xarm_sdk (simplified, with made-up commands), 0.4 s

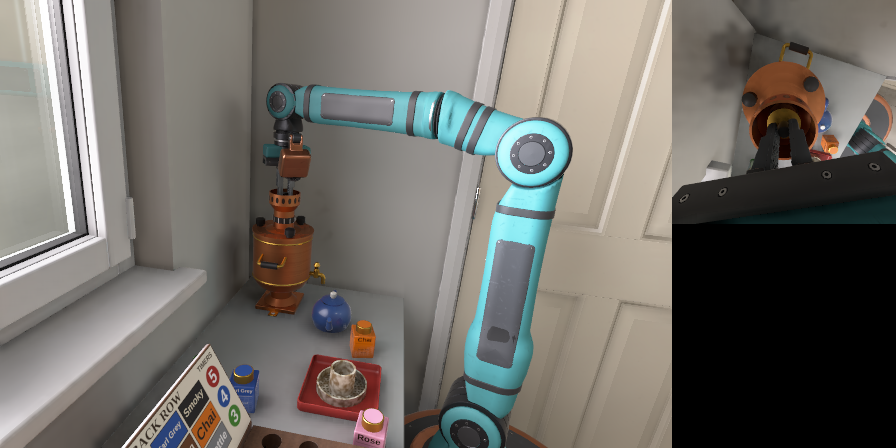R 609 64 316, 0 0 -100, -56 -83 0, 14. Camera -66 806 558, 54 -79 -30, -81 -58 8
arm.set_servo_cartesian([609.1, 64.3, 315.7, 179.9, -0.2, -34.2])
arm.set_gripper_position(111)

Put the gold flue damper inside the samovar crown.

arm.set_servo_cartesian([609.0, 64.0, 308.1, 179.8, -0.2, -34.2])
arm.set_gripper_position(0)
